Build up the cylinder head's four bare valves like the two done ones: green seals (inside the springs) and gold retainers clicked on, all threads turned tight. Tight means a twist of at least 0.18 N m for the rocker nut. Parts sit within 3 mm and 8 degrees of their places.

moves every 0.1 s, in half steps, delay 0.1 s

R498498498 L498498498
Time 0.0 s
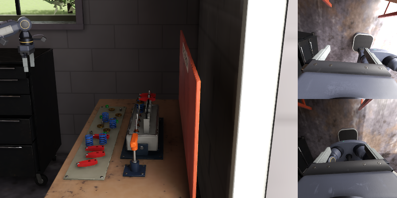C518 R337588599500600500504500400110e292562543 L344603704500600500504500400110e274566678

R498494498 L498492498
R498480496e500482500 L498478498e500482500
R498462496e500464498 L498462498e498464500
R496450498e500454500 L496450496e500454500
R496448498e500456504 L496448498e502456500
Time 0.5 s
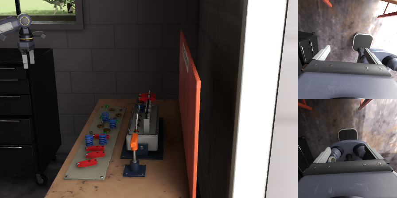C518 R337583599500600500504500400110e293558544 L344597704500600500504500400110e274562678

R498452498e500458502 L498450498e502458500
R498464498e500458496 L498462498e498458500
R498480496e497466492 L498478496e496466498
hold
hold
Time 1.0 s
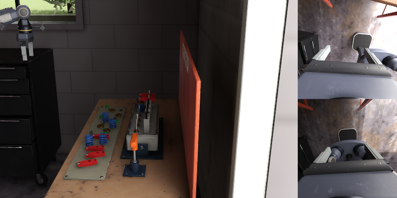C518 R337574599500600500504500400110e293547543 L344588704500600500504500400110e274551678

hold
hold
hold
R498498498 B504500499
B512500498
B523501497
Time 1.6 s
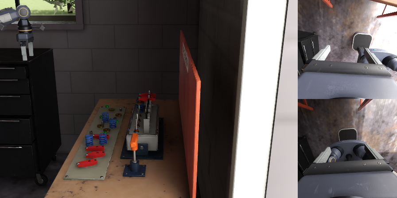C518 R337574599500600500504500400110e293547543 L344588704500600500504500400110e274551678

B534502495
B543502494
B551502493
L500498498 B560502491
B565502490
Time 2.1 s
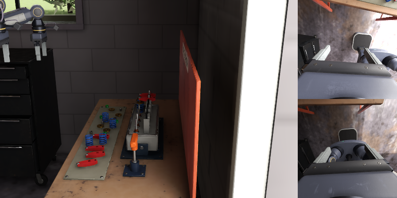C518 R355574599500600500502500400110e311547544 L365588704500600500502500400110e294551679

B566502490
B568502490
B567502491
B565502491
B560502491
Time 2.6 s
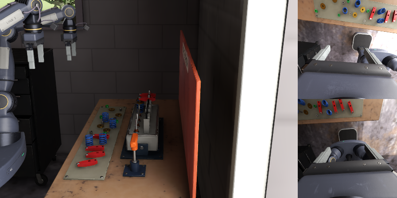C518 R392574598500600500499500400110e344547545 L405588702500600500499500400110e333551680

B555502492
B547502493
B538502494
B527501496
B516501498
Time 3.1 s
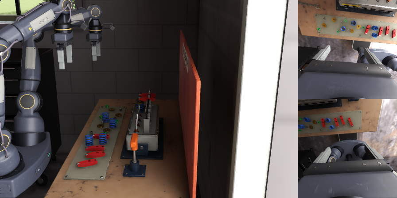C518 R419574596500600500496500400110e370547544 L435588700500600500496500400110e362551680

hold
hold
hold
hold
hold
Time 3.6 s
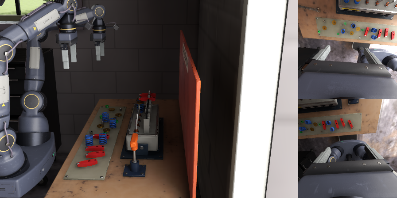C518 R422573596500600500496500400110e373547544 L438588700500600500496500400110e366551680

hold
hold
hold
R497500486 L496510502500500500460
R497500472 L497526506500500500460
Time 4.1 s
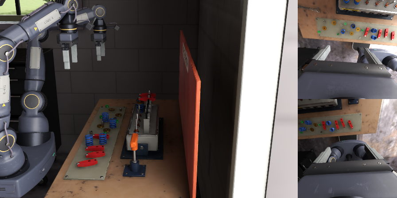C518 R423574596500600500496500400110e374547544 L439588700500600500496500400110e367551680

R497498454 L493544511500500500460
R493498438 L492560517
R491498420 L490578523
R493498414 L489586525502500498460
R494500428 L490572521502500498460
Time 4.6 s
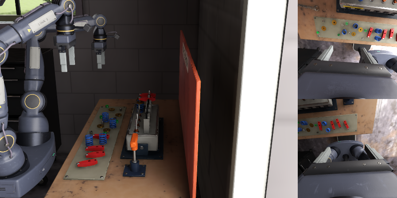C518 R422574583500600500496500400110e369548536 L438602704499600500496500400084e364551680

R494500444 L492554517500500500460
R495500456e475500489 L493542513
R495498458e470500497 L493542513
R495498458e472500499 L493542513
R495498458e476500499 L493540511
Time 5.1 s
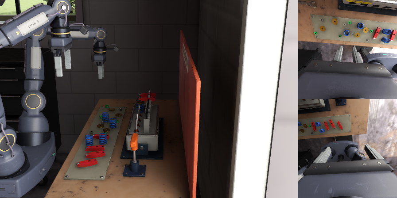C518 R422574568500600500496500400110e362548530 L437618709500600500496500400030e365551680

R497500458e476500501 L495540511
R495500456e476500501 L495542511
R495500458e478500500 L495540511
R495498456e478500504 L493542511
R497500452e479500508 L493546513
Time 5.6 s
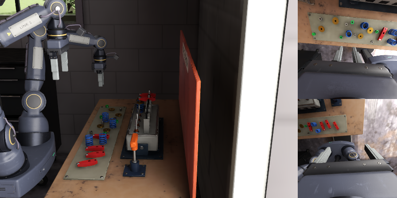C518 R421574557500600500496500400110e356548529 L436629712500600500495500400030e367551681

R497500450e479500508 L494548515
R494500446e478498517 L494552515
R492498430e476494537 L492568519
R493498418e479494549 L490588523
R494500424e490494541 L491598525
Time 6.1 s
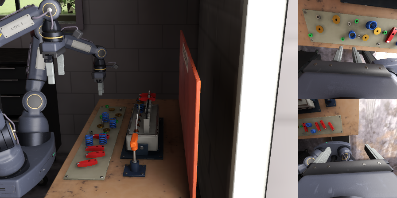C518 R420574543500600500496500400110e350548534 L434644717500600500495500400030e372552683

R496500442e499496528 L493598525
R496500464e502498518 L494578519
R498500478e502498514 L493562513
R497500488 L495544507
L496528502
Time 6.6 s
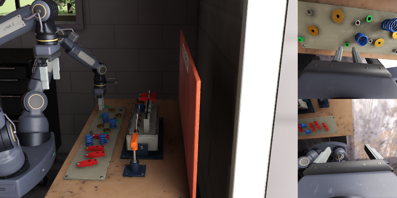C518 R420574530500600500496500400110e349547541 L433667722500600500496500400030e384557688

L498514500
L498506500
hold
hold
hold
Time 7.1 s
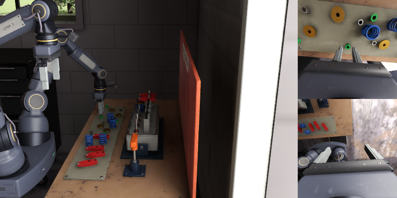C518 R420574530500600500496500400110e349546541 L433672723500600500496500400030e387559690

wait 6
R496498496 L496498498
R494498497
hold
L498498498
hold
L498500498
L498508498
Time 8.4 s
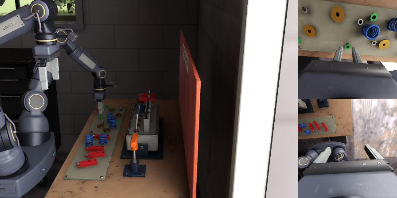C518 R419574529500600500496500400110e349546541 L432671723500600500496500400030e386559690

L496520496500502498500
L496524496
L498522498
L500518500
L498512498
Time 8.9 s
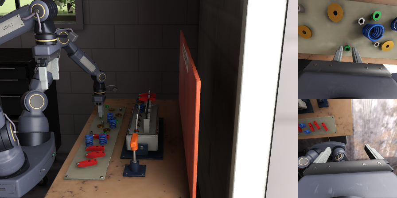C518 R419574529500600500496500400110e349546541 L432677723500600500495500400030e389560691

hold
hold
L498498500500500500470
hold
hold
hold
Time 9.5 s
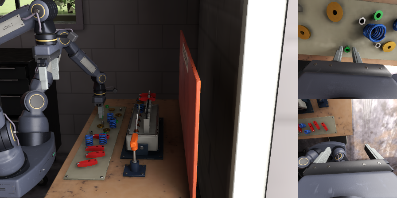C518 R420574529500600500496500400110e349546541 L432678723500600500495500400023e390561692

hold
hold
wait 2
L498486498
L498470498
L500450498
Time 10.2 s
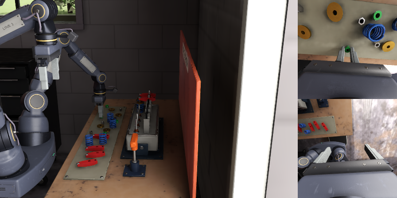C518 R420574529500600500496500400110e349546541 L432676723500600500495500400017e389561691

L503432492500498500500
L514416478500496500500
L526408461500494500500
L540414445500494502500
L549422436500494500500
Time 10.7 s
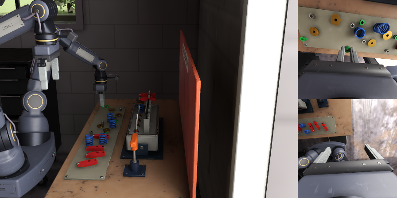C518 R419574529500600500496500400110e349546541 L437656717501600500498500400017e380555686

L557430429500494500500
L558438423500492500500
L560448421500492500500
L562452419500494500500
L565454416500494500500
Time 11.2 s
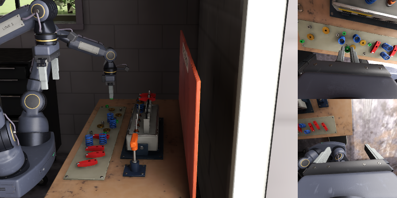C518 R419574529500600500496500400110e349546541 L452640698500600501504501400017e380553682

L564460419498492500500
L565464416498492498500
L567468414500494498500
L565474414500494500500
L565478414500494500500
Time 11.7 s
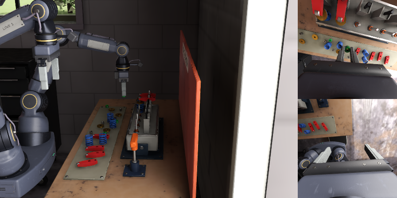C518 R420574529500600500496500400110e349546542 L470630675500600500511500401017e392555677

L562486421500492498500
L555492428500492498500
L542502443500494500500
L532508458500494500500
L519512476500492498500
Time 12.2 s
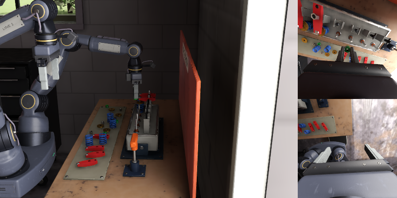C518 R420574529500600500496500400110e349546542 L485629657500600501517501401017e407560669

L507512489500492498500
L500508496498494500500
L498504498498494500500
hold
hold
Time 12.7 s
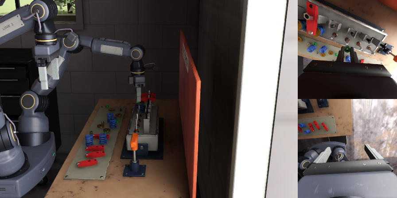C518 R419574529500600500496500400110e349546542 L487631654500600500523500403017e410562667

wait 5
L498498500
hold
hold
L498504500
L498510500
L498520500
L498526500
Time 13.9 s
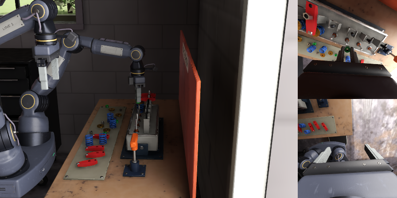C518 R420574529500600500496500400110e349546542 L487632654500600500523500403017e410562667

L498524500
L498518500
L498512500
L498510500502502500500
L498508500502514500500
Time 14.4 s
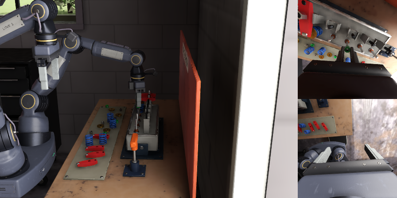C518 R420574529500600500496500400110e349546542 L487638655500600500523500403017e411563667

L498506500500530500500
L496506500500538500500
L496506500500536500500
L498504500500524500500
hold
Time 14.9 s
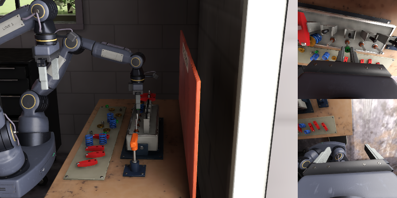C518 R420574529500600500496500400110e349546542 L487640655500600501499501400017e412563668

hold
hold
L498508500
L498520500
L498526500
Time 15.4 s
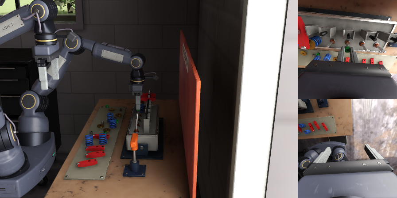C518 R419574529500600500496500400110e349546542 L487642655500600500495500400017e412564668

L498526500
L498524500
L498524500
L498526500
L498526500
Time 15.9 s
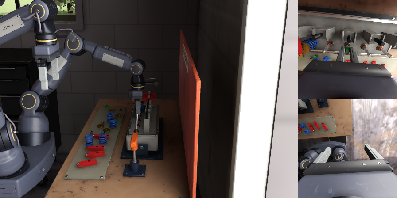C518 R419574529500600500496500400110e349546542 L487649655500600500495500400017e414565669

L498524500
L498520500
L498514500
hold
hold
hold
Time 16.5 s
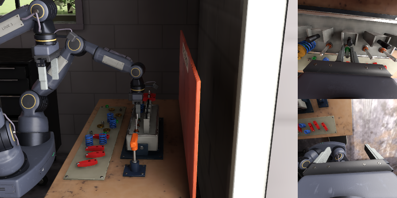C518 R419574529500600500496500400110e349546542 L487652655500600500495500400017e415566669

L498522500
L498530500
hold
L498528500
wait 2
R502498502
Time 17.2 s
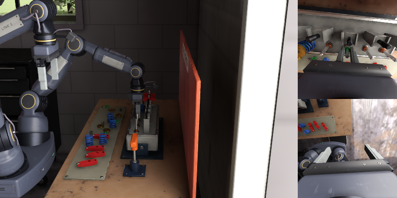C518 R419574529500600500496500400110e349546542 L487652655501600500495500400017e415566669

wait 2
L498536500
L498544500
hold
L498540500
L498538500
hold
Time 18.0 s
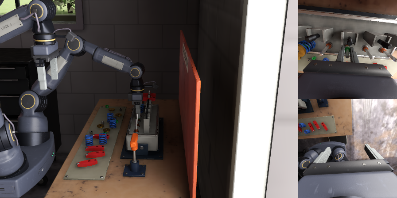C518 R419574529500600500496500400110e349546541 L487652655501600501496501400017e415566669

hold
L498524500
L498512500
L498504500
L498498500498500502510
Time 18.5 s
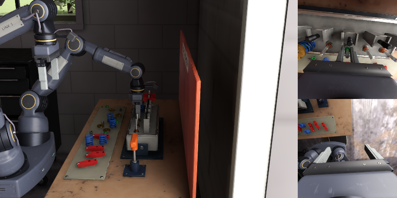C518 R419574529500600500496500400110e349547541 L487652655501600501495501400017e415566669

L498496500
hold
L498498498500500500500
L496496498
L496486500
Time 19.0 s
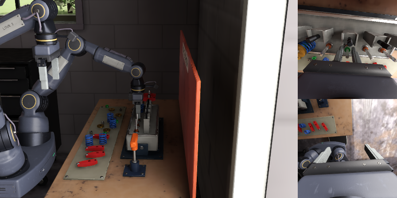C518 R420574529500600500496500400110e349547541 L487652655500600500495500400027e415566669

L498472500
L498452500
L498434500500500500503
L493418511
L485418528
